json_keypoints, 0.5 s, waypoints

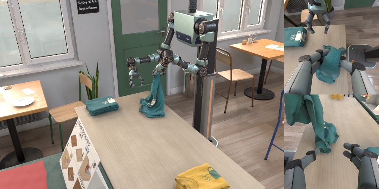R 525 -44 153, 6 79 -61, 99 4 15, 61, tips 0 -39 146, 12 39 146, -12 38 147. L 422 107 270, 16 -55 -82, -99 -4 -16, 3, tips 0 9 142, 12 -10 145, -12 -11 145. Base. Camera 1234 1840 1035, -33 -84 -43, -92 38 -4
{"right": {"points": [518.3, -138.2, 227.0, 485.5, -45.4, 147.3, 565.4, -42.2, 159.1], "thumb": [0.0, -39.5, 145.6], "index": [11.5, 38.5, 146.5], "middle": [-11.5, 38.3, 146.6]}, "left": {"points": [403.0, 173.1, 369.0, 410.4, 107.1, 268.4, 433.0, 107.9, 272.2], "thumb": [0.0, 9.1, 142.4], "index": [11.5, -10.3, 144.6], "middle": [-11.5, -11.5, 145.0]}, "base": [0.0, 0.0, 0.000]}

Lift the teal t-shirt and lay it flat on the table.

{"right": {"points": [524.5, -137.4, 233.1, 492.2, -46.6, 151.0, 572.0, -43.6, 162.6], "thumb": [0.0, -39.7, 145.6], "index": [11.5, 38.3, 145.7], "middle": [-11.5, 38.2, 147.4]}, "left": {"points": [397.0, 174.8, 377.7, 406.0, 108.8, 277.4, 425.7, 109.5, 280.7], "thumb": [0.0, -7.7, 133.4], "index": [11.5, 3.6, 138.5], "middle": [-11.5, 3.3, 138.5]}, "base": [-0.1, 0.0, 0.000]}
